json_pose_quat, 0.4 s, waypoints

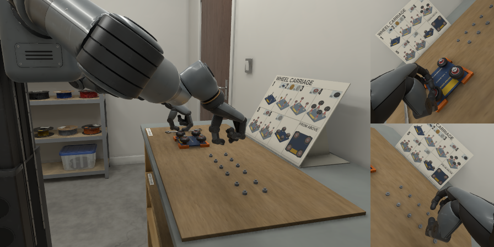R 509 -111 998, 0 0 -100, 98 19 0, 8, tips 17 29 108, 25 64 109, 6 43 75, -13 40 66. L 437 241 948, 0 1 -100, -99 16 0, 1, tips 16 -32 107, 25 -56 108, 6 -44 70, -13 -40 62. Base. Camera 243 -835 1243, 19 95 -23, 98 -19 0
{"right": {"position": [0.509, -0.111, 0.998], "rotation": [0.001, -0.635, -0.772, 0.001], "gripper": 0.008, "thumb": [0.017, 0.029, 0.108], "index": [0.025, 0.064, 0.109], "middle": [0.006, 0.043, 0.075], "ring": [-0.013, 0.040, 0.066]}, "left": {"position": [0.437, 0.241, 0.948], "rotation": [0.006, -0.648, 0.762, 0.004], "gripper": 0.001, "thumb": [0.016, -0.032, 0.107], "index": [0.025, -0.056, 0.108], "middle": [0.006, -0.044, 0.070], "ring": [-0.013, -0.040, 0.062]}, "base": [0.000, 0.000, 0.000]}

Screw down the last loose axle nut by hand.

{"right": {"position": [0.510, -0.110, 0.998], "rotation": [0.001, -0.637, -0.771, 0.000], "gripper": 0.009, "thumb": [0.017, 0.028, 0.108], "ring": [-0.013, 0.041, 0.066]}, "left": {"position": [0.439, 0.241, 0.947], "rotation": [0.006, -0.306, 0.952, 0.004], "gripper": 0.000, "thumb": [0.018, -0.041, 0.103], "index": [0.024, -0.047, 0.104], "middle": [0.006, -0.044, 0.065], "ring": [-0.013, -0.041, 0.057]}}
